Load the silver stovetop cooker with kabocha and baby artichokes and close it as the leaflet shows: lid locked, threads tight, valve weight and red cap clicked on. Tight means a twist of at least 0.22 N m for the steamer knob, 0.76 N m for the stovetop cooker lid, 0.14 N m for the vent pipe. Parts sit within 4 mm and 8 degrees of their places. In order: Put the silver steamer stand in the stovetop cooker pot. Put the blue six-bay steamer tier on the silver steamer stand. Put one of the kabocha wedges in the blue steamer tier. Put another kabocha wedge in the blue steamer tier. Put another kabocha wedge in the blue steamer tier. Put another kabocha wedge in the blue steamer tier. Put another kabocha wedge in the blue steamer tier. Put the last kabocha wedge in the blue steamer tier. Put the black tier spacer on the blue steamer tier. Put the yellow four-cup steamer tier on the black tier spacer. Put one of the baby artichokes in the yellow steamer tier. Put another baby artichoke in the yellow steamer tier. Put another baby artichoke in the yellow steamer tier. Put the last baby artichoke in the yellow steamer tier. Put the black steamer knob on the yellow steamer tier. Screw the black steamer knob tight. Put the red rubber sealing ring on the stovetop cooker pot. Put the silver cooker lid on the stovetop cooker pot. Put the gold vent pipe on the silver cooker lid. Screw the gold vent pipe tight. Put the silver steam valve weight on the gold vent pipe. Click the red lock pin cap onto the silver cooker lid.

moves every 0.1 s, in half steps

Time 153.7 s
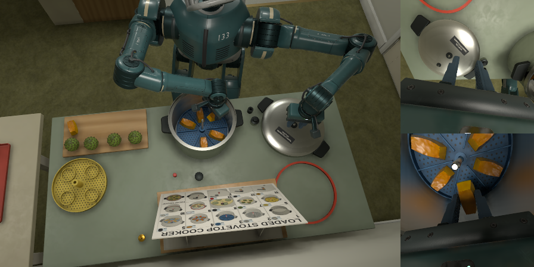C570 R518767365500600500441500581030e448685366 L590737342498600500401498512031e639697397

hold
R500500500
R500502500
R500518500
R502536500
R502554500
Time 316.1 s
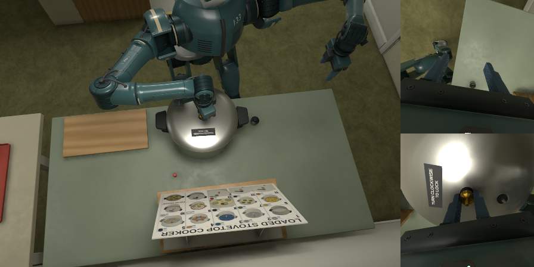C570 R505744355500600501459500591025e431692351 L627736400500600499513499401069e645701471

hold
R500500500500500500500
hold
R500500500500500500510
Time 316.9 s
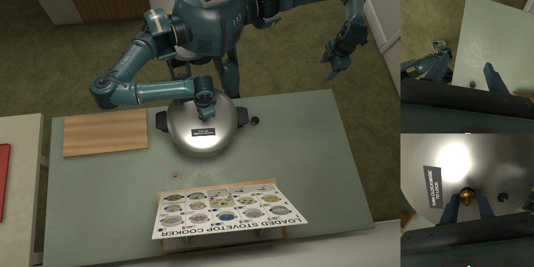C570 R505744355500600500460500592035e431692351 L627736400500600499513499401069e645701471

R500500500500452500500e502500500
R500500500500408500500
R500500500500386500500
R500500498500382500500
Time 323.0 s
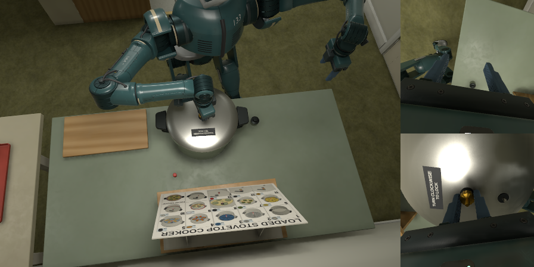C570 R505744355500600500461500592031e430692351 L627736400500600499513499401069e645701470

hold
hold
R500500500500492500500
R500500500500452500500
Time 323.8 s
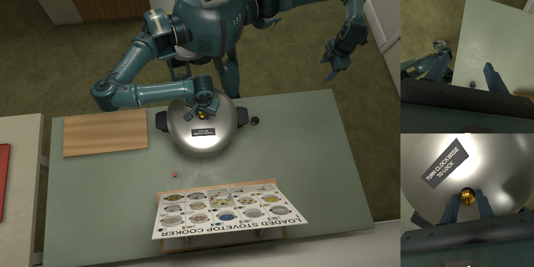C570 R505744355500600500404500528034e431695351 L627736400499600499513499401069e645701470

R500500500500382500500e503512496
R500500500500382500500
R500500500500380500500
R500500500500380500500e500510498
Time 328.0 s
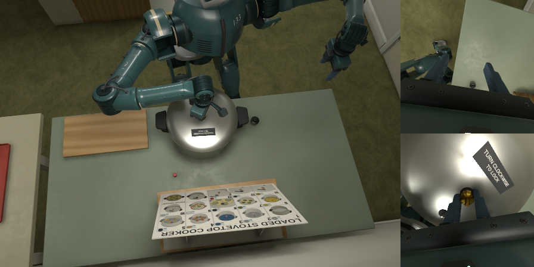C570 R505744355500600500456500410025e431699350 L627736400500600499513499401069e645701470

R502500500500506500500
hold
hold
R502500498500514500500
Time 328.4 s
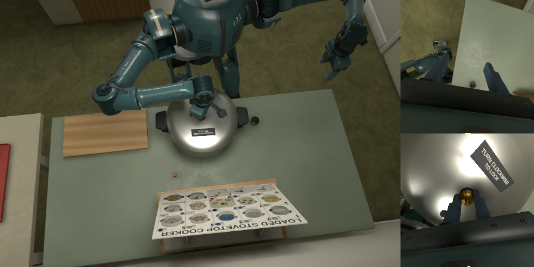C570 R505744355500600500453500412025e431699350 L627736400500600499513499401069e645701470

R502500498500526500500
R502500498500520500500
hold
hold
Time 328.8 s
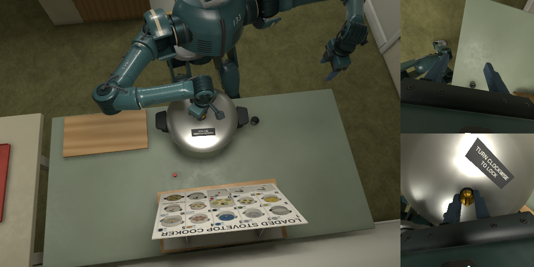C570 R505744355500600500443500418025e431699350 L627736400500600499513499401069e645701470

R502500500500502500510
R502500500500502500509
hold
hold
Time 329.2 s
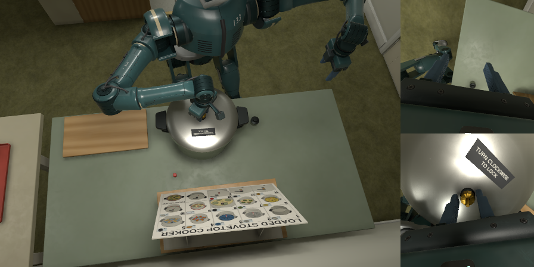C570 R505744355500600500442500418034e431699350 L627736400500600499513499401069e645701470

hold
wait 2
R498482500 L481508489500500500482
R496466499 L461518479500504500500
R485462506 L432534465500516500500
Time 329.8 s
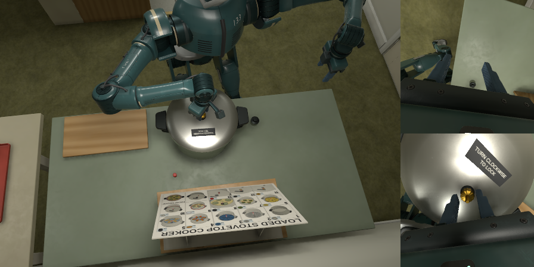C570 R505741355500600500442501418034e431697350 L623738398500600499512499401058e645700468

R464468511 L411550456500528500500e499478433
R429478503 L396564448500540500500e494476410
R401490489 L391568443500548500500e490480398
R383506472500504500500 L389572443498552502500e477488384
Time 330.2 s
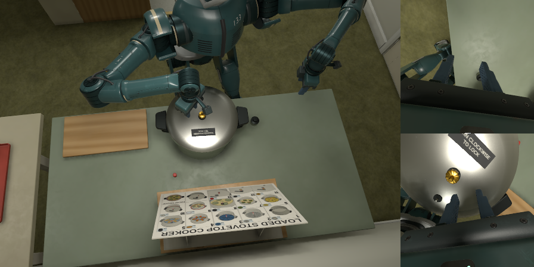C570 R492736355500600500442500418034e418698357 L603751387500600500485500401051e644696450

R374518459500506500500 L389574443498552502500
R373528453500506500500 L389572443500552502500
R375530451500506500500 L393570443500548502500
R373528455500506502500 L404562449498538502500
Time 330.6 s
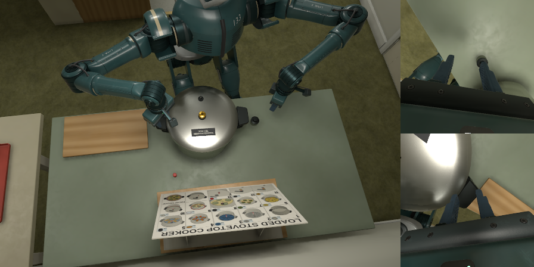C570 R465741346502600500439501421034e398706375 L579766375499600500451500413051e635697424

R370524458500506502500 L419552457498526502500
R367514468498504502500 L442538468498514500500e458512440
R367500480498504502500 L462526479498506500500
R376478504 L483512490
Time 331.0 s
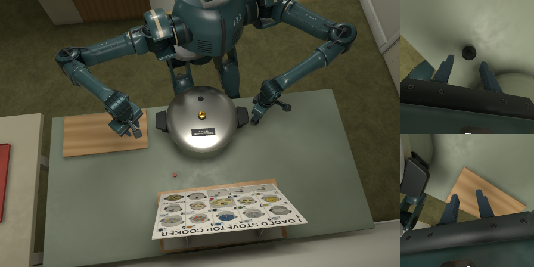C570 R437744340501600500436501423034e389711393 L566775368500600500440500420051e626701410

R394460522e483520564
R429452531
R460454529e493498525 L500498500
R482462516e496478514 Le500498500
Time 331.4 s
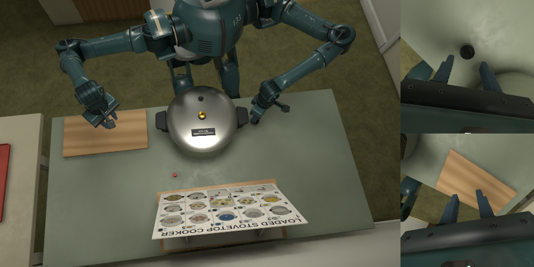C570 R421735345501600499436500423034e386713404 L566775368499600499440499420051e626701409

R498474502e502478498
R503486494e503490490
R503494494e503496492
Re502496498
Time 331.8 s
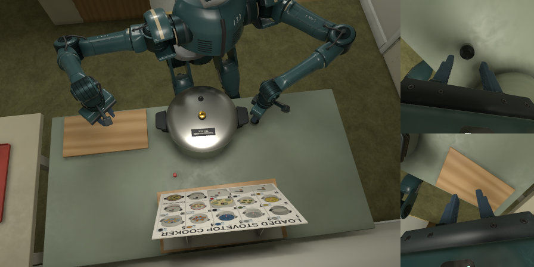C570 R420731345501600499436500423034e386710403 L565775368499600499440499420051e626701409

hold
hold
L500504500
L498524500
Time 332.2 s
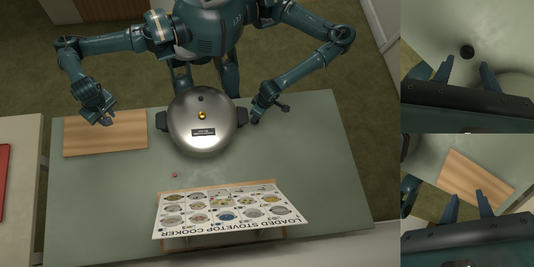C570 R420731345501600499436500423034e386710403 L566775368499600499440499420051e626701409

L498544500
L500554500
L500552500
L500544500
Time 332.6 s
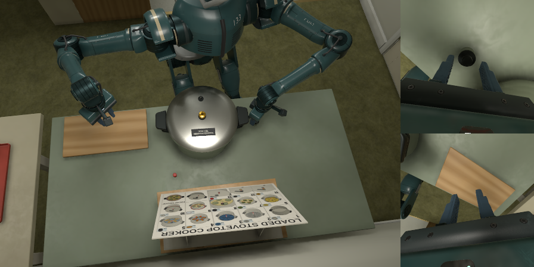C570 R420731345501600499436500423034e386710404 L565786368499600500440499420051e625707408

L500534500
L500524500
L500518500
L500514500
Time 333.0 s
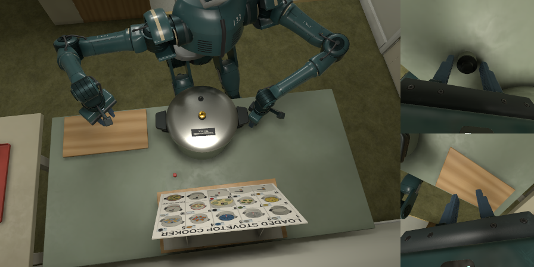C570 R420731345501600499436500423034e386710404 L565791368499600499440499420051e625710407

L500510500
L500506500
hold
hold
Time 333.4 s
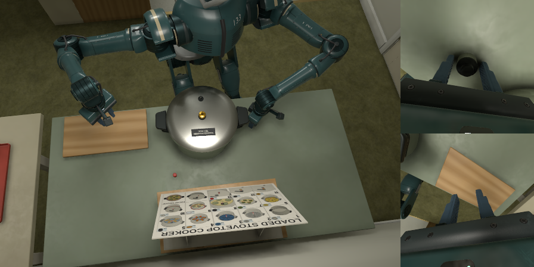C570 R420731345501600499436500423034e386710404 L565793368499600499440499420051e624711407

L500498500500500500476
hold
L500500500
hold
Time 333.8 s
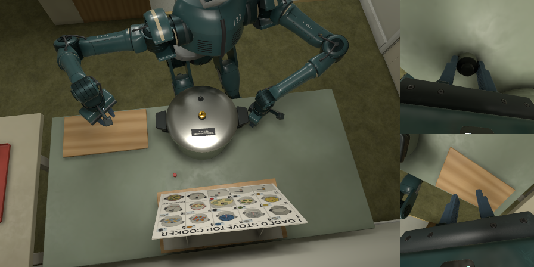C570 R420731345501600499436500423034e386710404 L565793368499600499440499420037e624711407

hold
hold
L500478500
L500452500e505468507
L498416500e507450511
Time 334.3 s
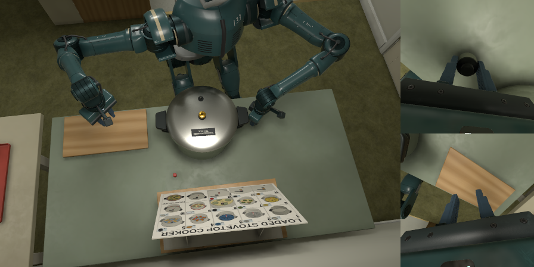C570 R420731345501600499436500423034e386710403 L565788368499600499440499420037e625708407

L498390500500502500500e506440515
L494372497502504500500e502434514
L490366497502506500500e494436511
L482364496500508500500e487436508
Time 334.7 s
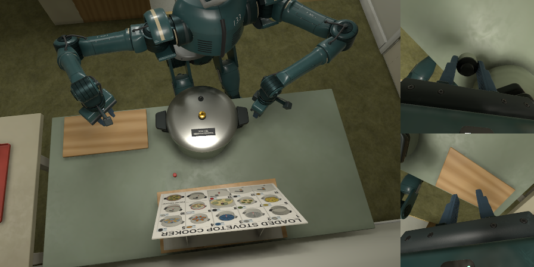C570 R420731345501600499436500423034e386710404 L564763368499600500438499422037e625695410

L473364494500510500500e478436501
L461366491500512500500e465438491
L449372487500512500500e452440483
L433382485500512500500e437444475
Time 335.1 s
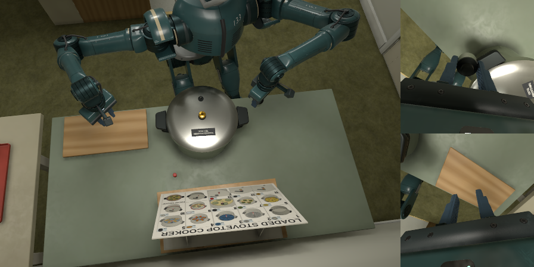C570 R420731345501600499436500423034e386710404 L556734366498600500432499427037e619682409

L418394483500510500500e422446467
L400412478500510500500e406454461
L386432475500512500500e393462457
L377458471500512500500e383478458
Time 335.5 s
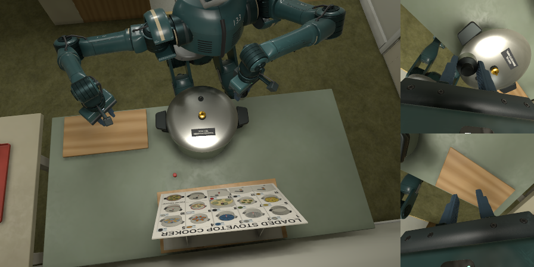C570 R420731345501600499436500423034e386710403 L536715362498600500426499433037e599672401

L371482470500510500500e378490461
L378518474498510500500e388508465
L392546475498508502500e405522469
L426570482e441534476
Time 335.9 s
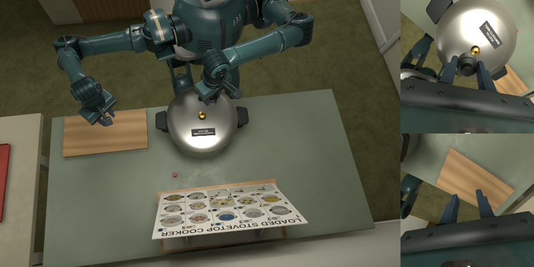C570 R420731345501600499436500423034e386710404 L510717356499600501421500439037e575672394

L459580488498502502500e471536478
L487568494e496528485
L498546500
L502522500
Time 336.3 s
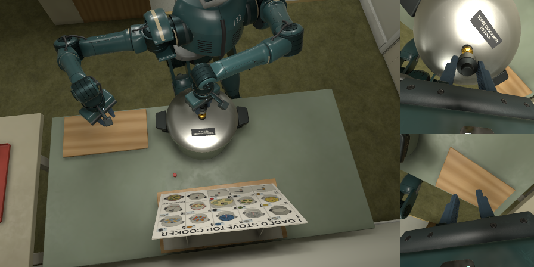C570 R420731345501600499436500423034e386710403 L505730355498600500420499439037e572678391

hold
L500500500
hold
L500500500
L500504500
L500508498
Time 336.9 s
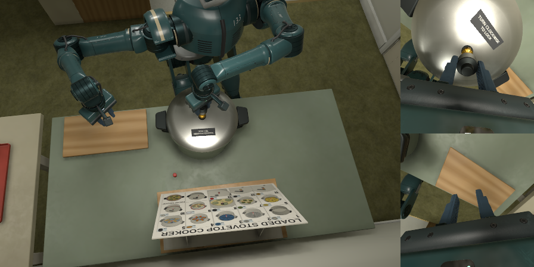C570 R420731345501600499436500423034e386710403 L505732355498600500421498439037e572679390

L502510498500500498500
L502512498
L500512500
L500510500
